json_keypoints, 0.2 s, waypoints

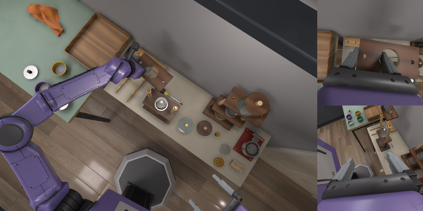R 328 -123 1214, 23 70 -67, 94 -33 -2, 94. L 659 280 1034, 55 -16 -82, -27 -96 0, 63. Base. Camera 428 89 1794, 13 6 -99, 45 -89 0
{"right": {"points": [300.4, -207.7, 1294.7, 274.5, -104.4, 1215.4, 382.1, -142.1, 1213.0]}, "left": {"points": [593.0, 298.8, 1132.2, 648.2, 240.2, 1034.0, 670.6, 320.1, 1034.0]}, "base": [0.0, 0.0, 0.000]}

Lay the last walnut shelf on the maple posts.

{"right": {"points": [300.2, -207.8, 1294.8, 274.4, -104.4, 1215.4, 381.9, -142.2, 1213.2]}, "left": {"points": [578.9, 259.7, 1185.5, 636.1, 206.9, 1087.1, 654.0, 277.9, 1086.7]}, "base": [-0.1, 0.0, 0.000]}
